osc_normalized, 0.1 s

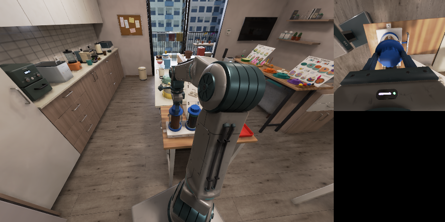R 479 -142 201, -1 -1 -100, 96 -29 0, 68. Base. Camera 3 117 622, 72 -30 -63, -39 -92 0

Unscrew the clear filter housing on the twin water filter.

[-0.002, 0.001, 0.001, 0.004, -0.001, -0.330, -0.23, 0.000, 0.000, 0.000]
